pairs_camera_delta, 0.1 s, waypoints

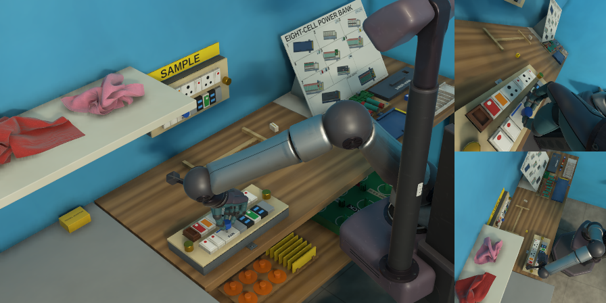R -2 179 1607, 5 82 58, 52 -51 68, 16, tips 15 30 124, 24 61 125, 6 62 124, -10 42 56, -22 42 51. Base. Camera 1148, -5 -82 -57

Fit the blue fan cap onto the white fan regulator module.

position x=+0 y=+3 z=+2 rotation rx=-0.3 ry=+0.0 rz=-0.2 grip=-14 thumb thumb_x=+2 thumb_y=+13 thumb_z=-4 index index_x=-1 index_y=-7 index_z=-2 middle middle_x=+0 middle_y=-4 middle_z=-2 ring ring_x=+0 ring_y=+0 ring_z=+0 little little_x=+0 little_y=+0 little_z=+0 | base forward=+0 left=+0 turn_left=+0.0
